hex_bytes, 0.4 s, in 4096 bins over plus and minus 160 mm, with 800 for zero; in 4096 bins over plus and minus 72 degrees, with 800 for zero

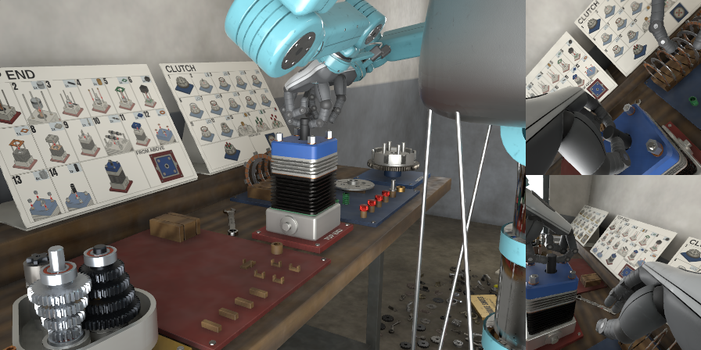R 134 129 1096, -14 86 -49, -98 -19 -5, 21, tips 15 29 125, 21 65 125, 4 65 125. L 77 137 934, -3 100 1, 83 3 -55, 6, tips 18 -32 106, 18 -61 108, 6 -45 62. Base. Camera 340, 0 23 97, 100 1 0

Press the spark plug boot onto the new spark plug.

800800800800800800C8C8008008008008008008008008008027F67D7800800800FFF7E989887D7DF77D88C800800800800800800
